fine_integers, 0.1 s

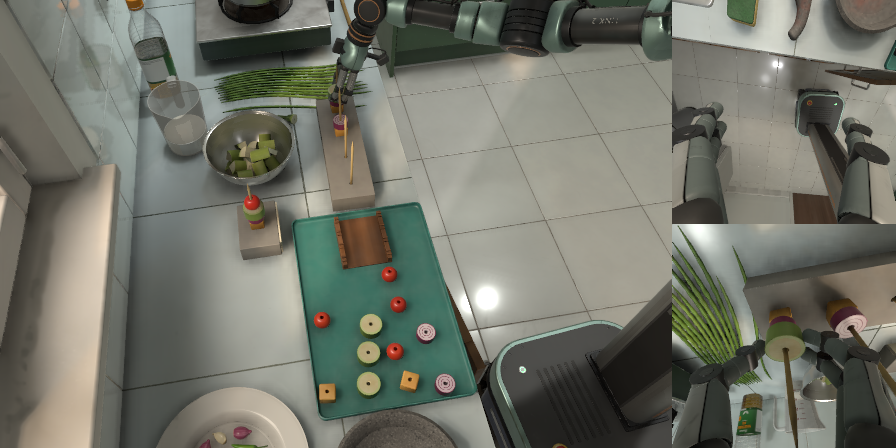R 542 -684 106, 36 -3 -93, 21 98 5, 36, tips 0 -27 145, 12 27 146, -12 25 146. L 412 361 278, 0 0 -100, 0 -100 0, 126, tips 0 75 145, 12 -74 147, -12 -74 147. Base. Camera 768 300 1014, -12 -55 -82, -97 25 -3
54196,-68423,10614,2987,27593,130,3633,0,-2696,14496,1152,2749,14581,-1152,2544,14620,41159,36132,27792,-31408,3,40,12610,0,7514,14544,1151,-7409,14653,-1152,-7409,14652,0,0,0

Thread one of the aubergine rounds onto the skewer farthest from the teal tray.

54127,-68467,10535,2990,27615,132,4176,0,-2996,14496,1151,3149,14581,-1151,2944,14620,41148,36125,27797,-31406,4,30,12610,0,7516,14543,1152,-7410,14652,-1152,-7410,14652,-13,-12,-1
